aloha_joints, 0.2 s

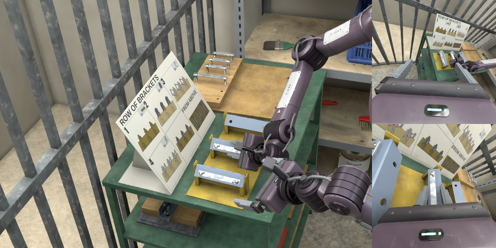R joints 52 20 -100 85 -9 -102 -99, 523 -123 76, 68 -59 -43, -14 -69 71, 30. L joints -34 46 54 137 -68 8 -93, 409 284 339, 66 -55 -51, -46 -83 31, 110. Torso joints 863. Base. Camera 305 1174 1238, 21 -75 -62, -98 -20 -9
[-0.596, 0.802, 0.948, 2.394, -1.194, 0.138, -1.629, 1.00, 0.901, 0.352, -1.752, 1.483, -0.158, -1.779, -1.731, 0.27, 0.863, 0.000, 0.000, 0.000]

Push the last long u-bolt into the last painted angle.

[-0.596, 0.802, 0.949, 2.393, -1.194, 0.138, -1.629, 1.00, 0.902, 0.337, -1.714, 1.499, -0.171, -1.810, -1.757, 0.27, 0.863, 0.000, 0.000, 0.000]
